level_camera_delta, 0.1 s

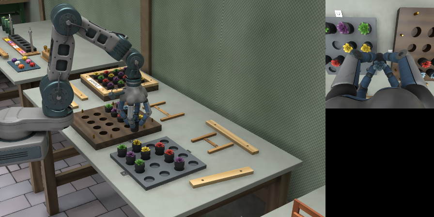R -104 779 1558, 0 100 0, 18 0 98, 33, tips 0 -26 157, 25 0 158, 0 26 157, -27 0 157. Base. Camera 894, 1 42 91, 100 -1 0

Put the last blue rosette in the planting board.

R487500553500500500485t500506498i490500496m500492497r510500496
